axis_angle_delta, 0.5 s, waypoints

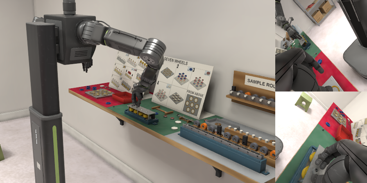R 346 -180 77, 0 -3 -100, 8 100 -3, 18, tips 13 24 104, 20 55 105, 5 55 105, -8 33 55, -18 33 50. L 313 357 180, 0 0 -100, 14 99 0, 18, tips 13 -18 104, 13 -61 106, 6 -37 62, -8 -34 55, -18 -33 50. Base. Camera -703 -1614 640, 57 78 -27, 81 -59 1

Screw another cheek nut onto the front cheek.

right position: 0.0 0.2 0.2; rotation: 0.02 0.01 1.00 71.7; thumb: 0.0 0.0 0.0; index: 0.0 0.0 0.0; middle: 0.0 0.0 0.0; ring: 0.0 0.0 -0.1; little: 0.0 0.0 0.0
left position: 0.0 0.0 0.0; rotation: 0.86 -0.49 0.13 0.1; gripper: 1.8; thumb: 0.0 0.0 0.0; index: 0.0 0.0 0.0; middle: 0.0 0.0 0.0; ring: 0.0 0.0 -0.1; little: 0.0 0.0 0.0
base: 0.0 0.0 0.0
